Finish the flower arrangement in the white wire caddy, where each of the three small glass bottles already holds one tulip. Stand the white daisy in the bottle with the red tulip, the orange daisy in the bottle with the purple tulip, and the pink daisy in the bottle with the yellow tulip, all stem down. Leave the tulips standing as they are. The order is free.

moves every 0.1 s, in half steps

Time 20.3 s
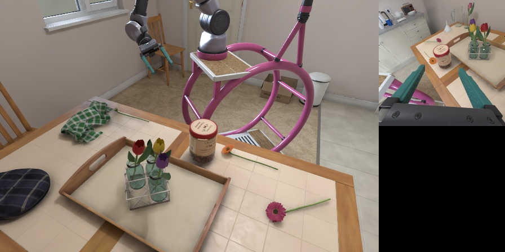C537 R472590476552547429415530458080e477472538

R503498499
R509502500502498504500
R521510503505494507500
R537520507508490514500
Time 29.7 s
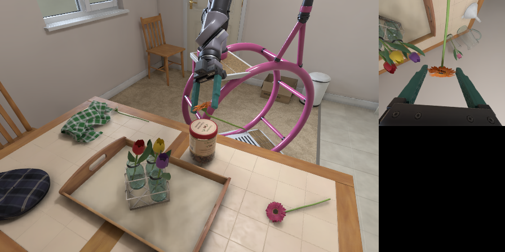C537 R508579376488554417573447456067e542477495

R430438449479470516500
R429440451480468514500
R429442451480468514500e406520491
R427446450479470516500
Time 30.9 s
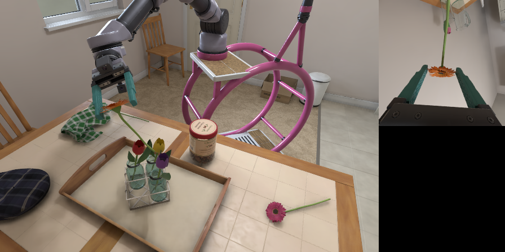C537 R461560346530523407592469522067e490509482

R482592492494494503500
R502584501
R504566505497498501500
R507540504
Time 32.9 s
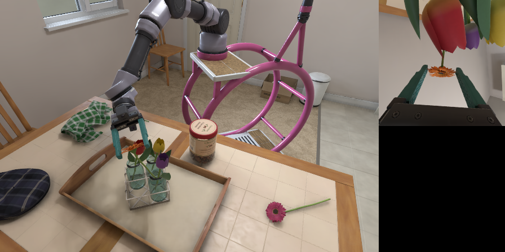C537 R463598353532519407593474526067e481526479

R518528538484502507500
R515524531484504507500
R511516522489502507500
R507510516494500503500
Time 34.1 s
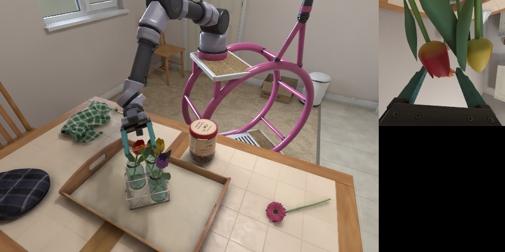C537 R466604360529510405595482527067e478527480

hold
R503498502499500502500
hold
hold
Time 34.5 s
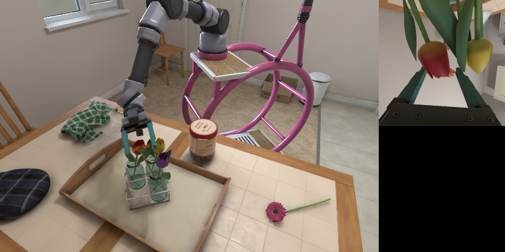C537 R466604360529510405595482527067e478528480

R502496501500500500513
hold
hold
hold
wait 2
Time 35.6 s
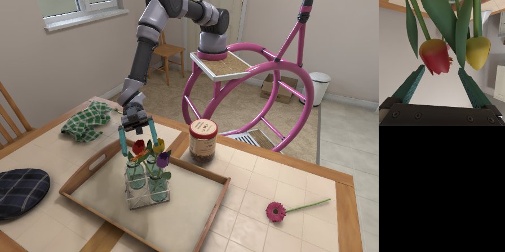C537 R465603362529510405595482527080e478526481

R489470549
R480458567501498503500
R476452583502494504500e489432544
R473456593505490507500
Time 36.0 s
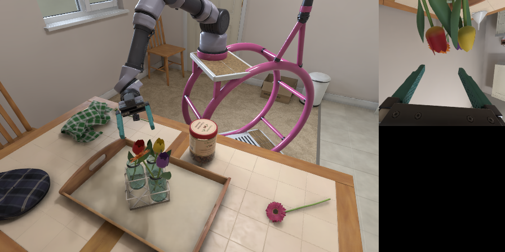C537 R461596375530511405595483528080e475514489

R465468598509486512500
R459486601513480514500
R456502602513478517500
R454514602515476518500e481486530
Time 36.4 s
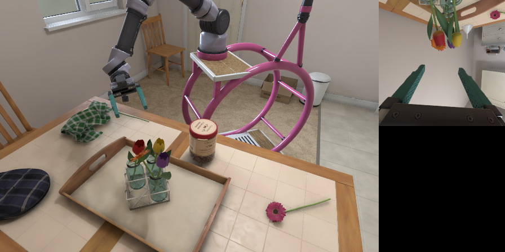C537 R454592393538520410592489537080e471505499

R452518601515476518500e482494524
R451522599515476518500e478500522
R450524600513478517500e476504523
R453526600513478517500
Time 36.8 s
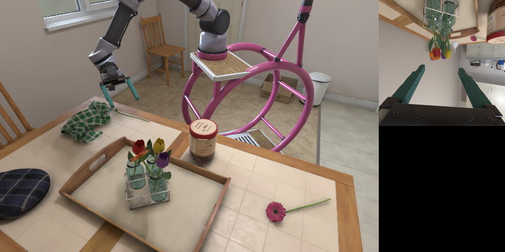C537 R443598417550536421585497552080e467504504

R451528599513478517500
R454528598512480516500
R451528599512482516500
R453530600513482514500
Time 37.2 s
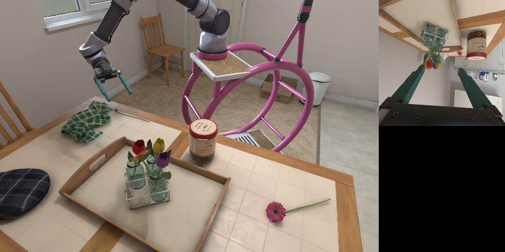C537 R432604438555549432577501564080e462505509

R454530598511482513500
R454532598511482513500e476520514
R452532597511482513500e478522511
R454536598513482514500
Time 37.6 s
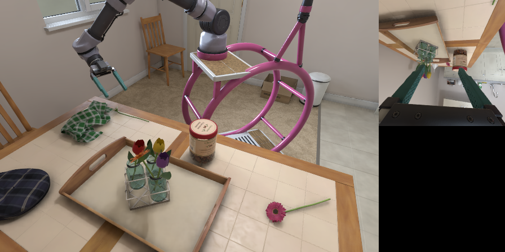C537 R421611459558560444568502573080e456510512

R453538595510484515500
R455544592510484515500
R457550593511482513500
R458554591511482513500
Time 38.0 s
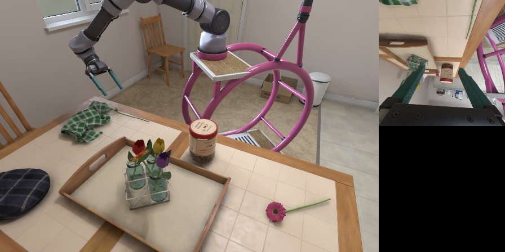C537 R411621479557569456558503581080e450516516

R458558587511484513500
R460564583511484513500
R463570578511486513500
R468568569509488512500
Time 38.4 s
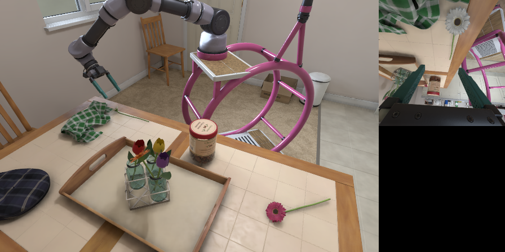C537 R403633495556576467549502587080e445527518

R475560557507488511500
R482546540507490508500
R487532527504494505500
R495516513502498504500
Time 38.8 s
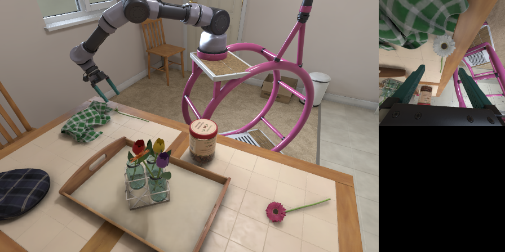C537 R398645506553581475542500591080e442536519

hold
hold
hold
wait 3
R501498498
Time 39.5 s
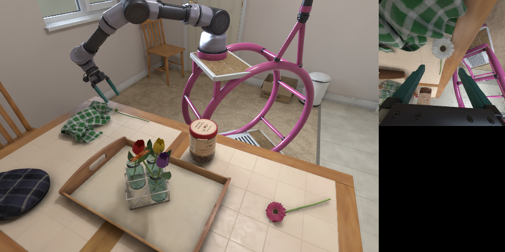C537 R397646507552582476542500591080e442536518

hold
hold
hold
R505518498502500505500
R508540498506502510500
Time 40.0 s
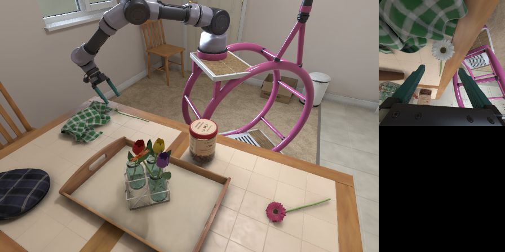C537 R398649507550583477542500591080e442536517

R509558496506502510500
R505564498504502509500
R504558500
R503546499501500503500
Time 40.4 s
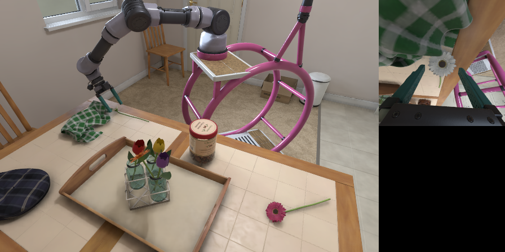C537 R398661507546586478543500590080e443543514

R502530501
R500518500
hold
hold
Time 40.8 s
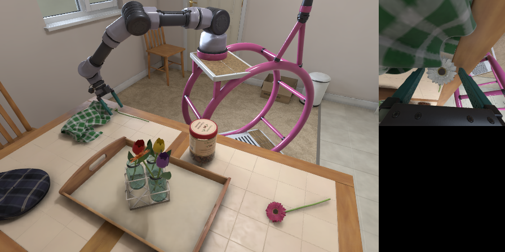C537 R398666507546586478543500590080e442547514

hold
R503498499
R503498499500500500497
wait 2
R502498501499500502496
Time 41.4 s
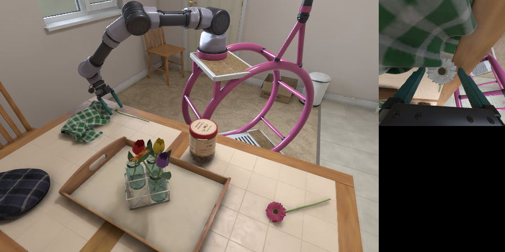C537 R398666507546586478543500590076e442547514

hold
R502496501500500500497
hold
R503498499500500500497
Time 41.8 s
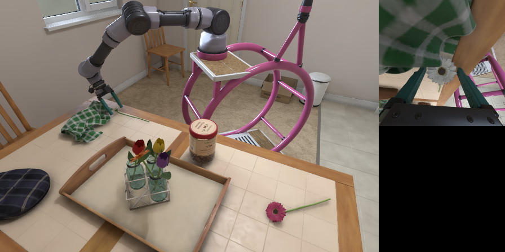C537 R398666507545586478543500590071e442547514

hold
hold
R500498500500500500497
hold
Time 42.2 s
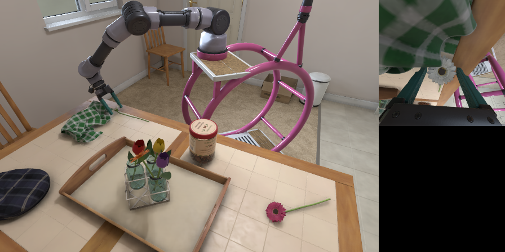C537 R398666507546586478543500590069e442547514

hold
hold
R505486496
R507472488
R508452477500498504500
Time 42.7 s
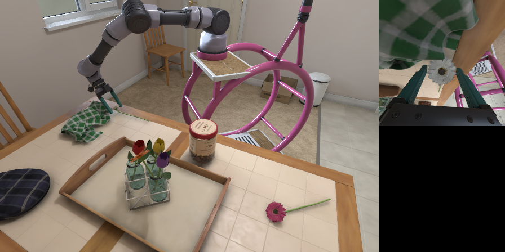C537 R399663505545586478543500590069e443545513

R512436467497494505500e528448470
R517420454492488509500
R520416445490484513500
R522416441487480518500
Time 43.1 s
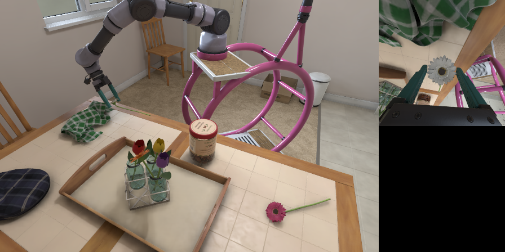C537 R402646495540589477534509594069e451531506

R525426440485478522500
R525436443484476523500
R524446449484474523500
R522452453484474525500
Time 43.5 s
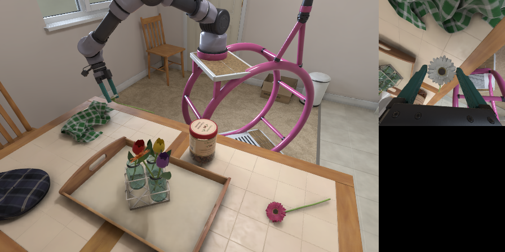C537 R407634483529592473514524596069e463515500

R521456454483476522500
R522458453483476522500
R522458453484476525500
R522456448484474525500
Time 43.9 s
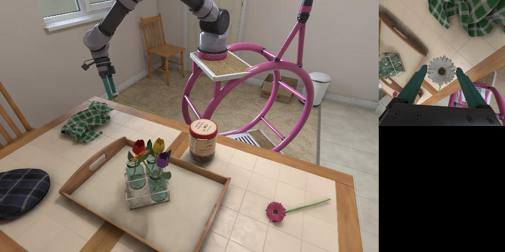C537 R411625473518592465491537593069e472504498

R522456448482474524500
R525456448483476522500
R526456446484476523500
R528454442484474525500e543466497
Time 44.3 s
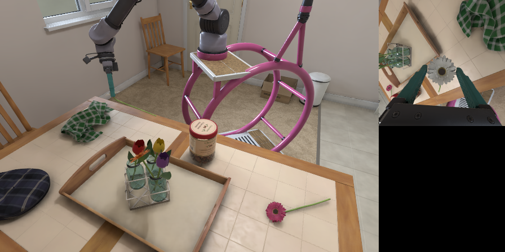C537 R415618463510590458470543585069e481495498

R527454440482476524500
R528454438483476522500
R530452434483476522500
R533450434484474525500
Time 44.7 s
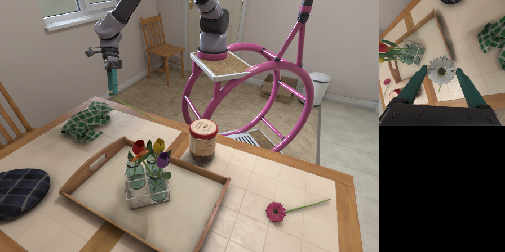C537 R422607447503585447445546570069e489489499

R533450434484476525500
R535452435482476524500
R536452433482474524500
R535452437483476522500e532484500
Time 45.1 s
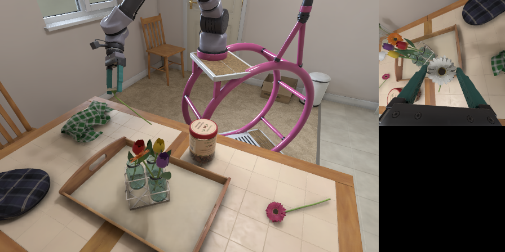C537 R429597433499577437425542552069e496483500

R538450437483476522500e532484500
R540452438482476524500
R539454439484476525500
R541454440484474525500
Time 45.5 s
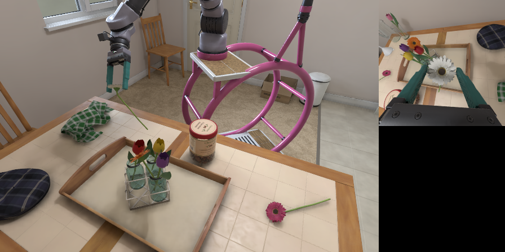C537 R437587420498569428411532533069e502480500

R541456440483474522500
R539458444483476522500
R539462444482476524500
R534470444482474524500
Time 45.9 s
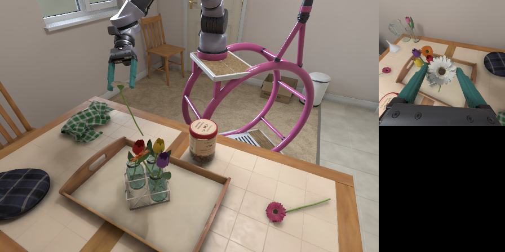C537 R445579407501559419402518512069e506479500

R529478445482474524500
R528486442483476522500e503522474
R526492437483478522500
R523498435488482516500
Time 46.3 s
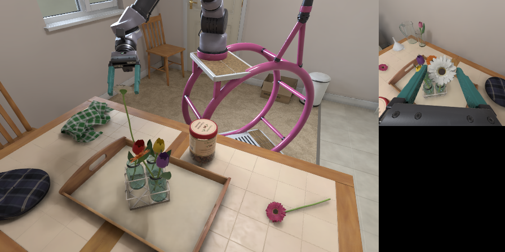C537 R450577396506551414400504495069e506483495

R515500442492490509500
R510500458495496504500
R508502474
R504498489
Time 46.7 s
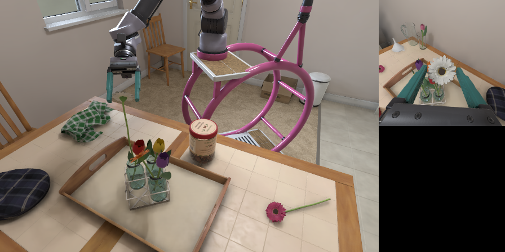C537 R452578386508548413400499490069e506488491

hold
hold
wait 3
R502498505
hold
